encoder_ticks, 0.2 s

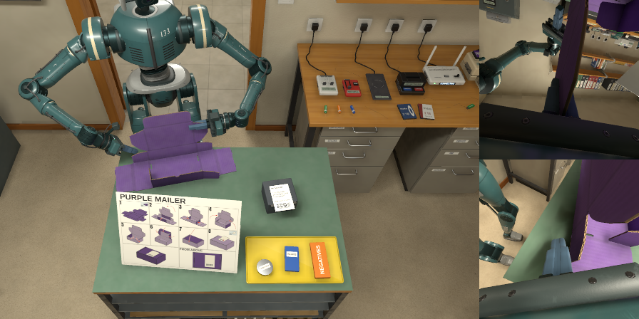R joints 38 62 -63 109 105 -50 -95, 378 -154 928, 1 73 -68, 88 32 36, 0. L joints 25 50 -40 101 144 -57 87, 408 98 1060, -1 -100 0, 100 -1 2, 2. Torso joints 486. Base. Camera 1459 14 2269, -57 16 -81, 24 97 2
2477,2758,1332,3288,3244,1480,972,0,2331,2617,1587,3192,3690,1399,3043,2,486,0,0,2048

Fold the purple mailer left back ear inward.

2504,2714,1339,3227,3239,1438,926,0,2323,2607,1587,3177,3691,1391,3025,0,486,0,0,2048
